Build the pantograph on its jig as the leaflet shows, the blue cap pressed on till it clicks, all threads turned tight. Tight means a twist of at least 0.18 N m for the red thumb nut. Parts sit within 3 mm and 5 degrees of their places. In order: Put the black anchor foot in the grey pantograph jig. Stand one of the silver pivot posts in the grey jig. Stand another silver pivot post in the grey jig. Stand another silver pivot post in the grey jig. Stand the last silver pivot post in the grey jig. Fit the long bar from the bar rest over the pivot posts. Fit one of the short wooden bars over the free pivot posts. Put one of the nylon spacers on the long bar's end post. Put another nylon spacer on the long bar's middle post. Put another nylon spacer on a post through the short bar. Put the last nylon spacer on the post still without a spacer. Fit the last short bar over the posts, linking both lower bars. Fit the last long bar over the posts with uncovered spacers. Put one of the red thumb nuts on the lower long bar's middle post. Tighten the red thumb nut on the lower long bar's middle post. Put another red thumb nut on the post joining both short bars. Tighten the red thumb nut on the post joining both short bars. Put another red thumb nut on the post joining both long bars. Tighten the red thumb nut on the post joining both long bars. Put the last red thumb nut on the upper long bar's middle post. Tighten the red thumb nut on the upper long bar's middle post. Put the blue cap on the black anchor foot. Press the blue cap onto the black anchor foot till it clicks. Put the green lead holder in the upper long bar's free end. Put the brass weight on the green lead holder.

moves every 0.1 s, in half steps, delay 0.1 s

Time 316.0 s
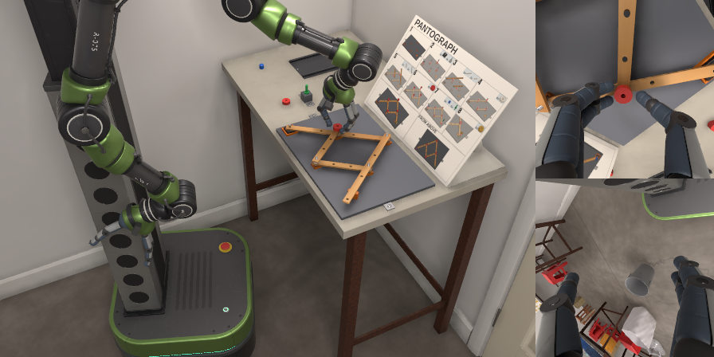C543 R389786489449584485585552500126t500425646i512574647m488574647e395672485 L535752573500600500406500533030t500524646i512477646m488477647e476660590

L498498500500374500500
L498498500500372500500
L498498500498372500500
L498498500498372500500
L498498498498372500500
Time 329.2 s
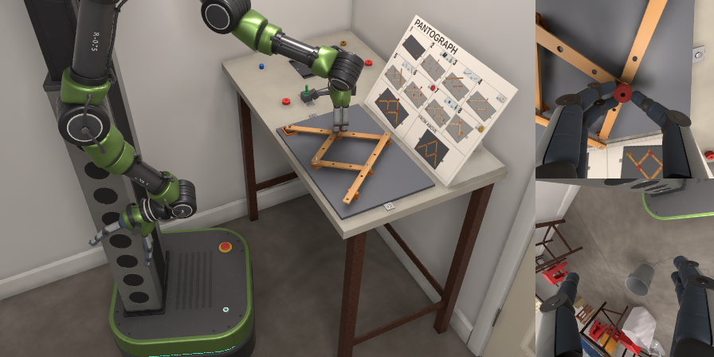C543 R389786489449584485585552500126t500425646i512574647m488574647e395672485 L536752573500600500496500600018t500517645i512480646m488484646e462669589

Lt500503500i500497500
Li500497500m500499499
Li500499500
hold
L498498500500498500500
L498496500500484500500m500501499
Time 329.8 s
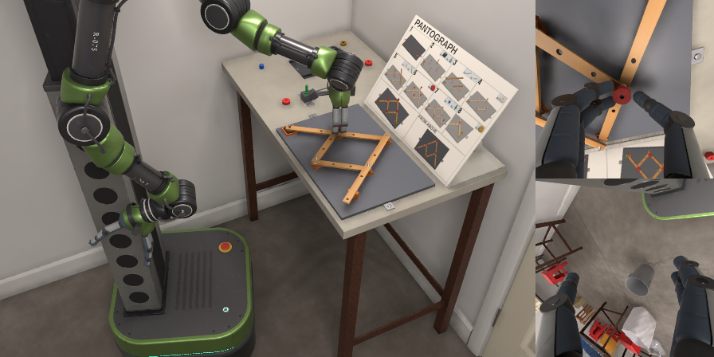C543 R389786489449584485585552500126t500425646i512574647m488574647e395672485 L535753573499600500496500600024t500521645i512477646m488481645e462669589

L498496500500466500500
L498496500500440500500i500501500
L498496500500420500500m500502500
L496498502500410500500m500501500
L496498502500406500500t500498501i500503500m500496502
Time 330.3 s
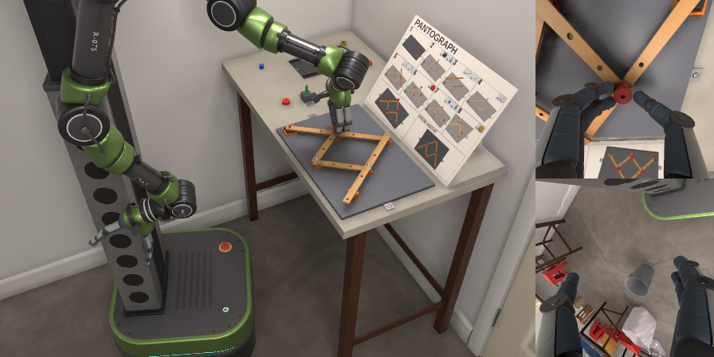C543 R389786489449584485585552500126t500425646i512574647m488574647e395672485 L535752573500600500458500591024t500521645i512477646m488481645e469664587

L496498502500406500500t500497501i500504501
L498496500500410500500
L496498500500438500500t500495500i500505500
L498498500500468500500t500495500i500506500
L498500502t500496498i500505498m500503499
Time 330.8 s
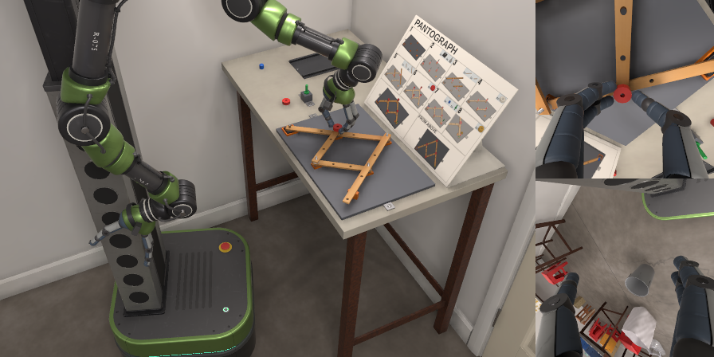C543 R389786489449584485585552500126t500425646i512574647m488574647e395672485 L535752573500600500414500551022t500518646i512481647m488477647e475661589

L498502502500504500500t500488495i500511496m500510497
L500504502500536500500t500480489i500518492m500517494
L500502502500570500500t500478488i500520491m500517494
L500500502500582500500t500477488i500522491
L498500502500578500500t500479490m500512496
